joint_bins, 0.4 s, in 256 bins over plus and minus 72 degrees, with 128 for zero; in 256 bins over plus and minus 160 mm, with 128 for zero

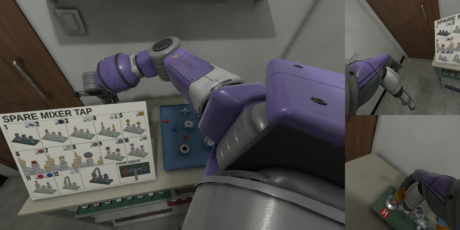R joints 121 40 -116 74 62 -67 92, 648 -325 89, 0 0 -100, 69 -73 0, 35, tips 14 22 125, 24 72 126, 6 72 126, -10 40 66. L joints 101 80 -39 131 84 -95 47, 401 291 319, 0 0 -100, -100 0 0, 96, tips 15 12 123, 21 -106 124, 4 -106 125, -13 -107 122. Torso joints 444. Base. Head -60 43. Camera 123 -72 484, 37 -64 -68, -86 -51 0

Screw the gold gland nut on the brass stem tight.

128 128 128 128 128 128 128 45 130 147 122 127 119 126 128 121 124 128 128 126 128 128 128 128 128 128 128 255 128 128 128 128 128 128 128 128 128 128 128 128 128 128 128 128 128 128
